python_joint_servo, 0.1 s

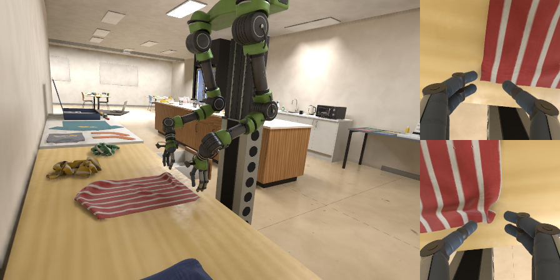R joints 3 -29 101 42 -73 75, 267 -158 868, 8 0 -100, -4 -100 0, 42, tips 0 -29 145, 12 30 146, -12 31 146. L joints 3 -30 101 43 -73 73, 256 158 865, 8 0 -100, 3 -100 0, 40, tips 0 28 145, 12 -28 147, -12 -29 147. Torso joints 837. Base. Camera 784 1032 1309, -54 -81 -21, -84 54 7
right.servo_j([0.051, -0.502, 1.758, 0.740, -1.282, 1.304])
right.gripper.move(0.042)
right.move_thumb(0.000, -0.029, 0.145)
right.move_index(0.012, 0.030, 0.146)
right.move_middle(-0.012, 0.031, 0.146)
left.servo_j([0.055, -0.522, 1.758, 0.742, -1.277, 1.275])
left.gripper.move(0.040)
left.move_thumb(0.000, 0.028, 0.145)
left.move_index(0.012, -0.028, 0.147)
left.move_middle(-0.012, -0.029, 0.147)
torso.move(0.837)
base.move(0.000, 0.000, 0.000)

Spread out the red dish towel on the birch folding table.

right.servo_j([0.050, -0.501, 1.754, 0.736, -1.283, 1.307])
right.gripper.move(0.040)
right.move_thumb(0.000, -0.030, 0.145)
right.move_index(0.012, 0.029, 0.146)
right.move_middle(-0.012, 0.030, 0.146)
left.servo_j([0.058, -0.521, 1.752, 0.744, -1.280, 1.274])
left.gripper.move(0.037)
left.move_thumb(0.000, 0.028, 0.146)
left.move_index(0.012, -0.027, 0.147)
left.move_middle(-0.012, -0.027, 0.147)
